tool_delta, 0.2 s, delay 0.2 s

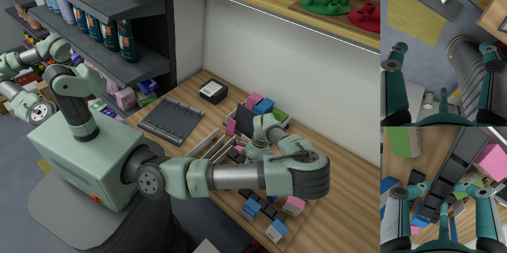R 255 831 522, 1 100 0, 71 -1 70, 49, tips 0 -35 146, 26 16 145, -27 17 146. L -504 724 831, 0 100 0, 97 0 22, 142, tips 0 82 147, 71 -41 147, -71 -41 147. Base. Camera 929, 0 75 66, 100 -1 0

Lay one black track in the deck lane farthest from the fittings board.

R488466438500500500485t500512497i496492498m505490498 L500500500t500500500 B500500500
